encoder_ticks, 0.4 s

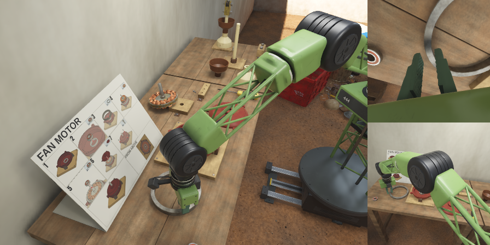R joints -15 61 57 0 62 12, 1077 277 31, 0 0 -100, 5 -100 0, 22. Torso joints 580. Base. Camera 1189 687 728, -20 -73 -65, -96 27 0
1875,2746,2698,2051,2749,2184,22,580,0,0,2048

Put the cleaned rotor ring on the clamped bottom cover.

1875,2759,2705,2051,2728,2185,22,580,0,0,2048
